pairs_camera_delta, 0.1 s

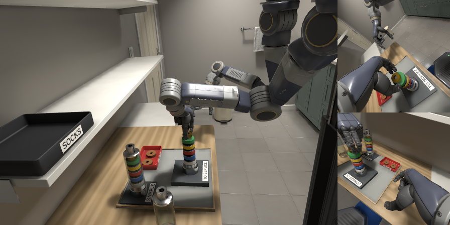R 161 5 1086, 11 99 -3, -99 11 -1, 45, tips 15 6 125, 15 87 125, 6 44 74, -10 40 66, -21 39 59. L 73 79 866, 10 91 41, -29 42 -86, 38, tips 16 -20 124, 23 -73 125, 6 -73 125, -10 -42 58, -22 -40 53. Base. Camera 632, -10 -91 -40

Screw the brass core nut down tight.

R: position x=+0 y=+0 z=+0 grip=-1 thumb thumb_x=+1 thumb_y=+0 thumb_z=+0 index index_x=+0 index_y=+0 index_z=+0 middle middle_x=+0 middle_y=+0 middle_z=+0 ring ring_x=+0 ring_y=+0 ring_z=+0 little little_x=+0 little_y=+0 little_z=+0 | L: position x=+0 y=+0 z=+2 rotation rx=-1.9 ry=-16.2 rz=-7.1 grip=+1 thumb thumb_x=+0 thumb_y=+1 thumb_z=+0 index index_x=+1 index_y=+0 index_z=+0 middle middle_x=+0 middle_y=-1 middle_z=+0 ring ring_x=+0 ring_y=+1 ring_z=+5 little little_x=+1 little_y=+1 little_z=+4 | base forward=+0 left=+0 turn_left=+0.0
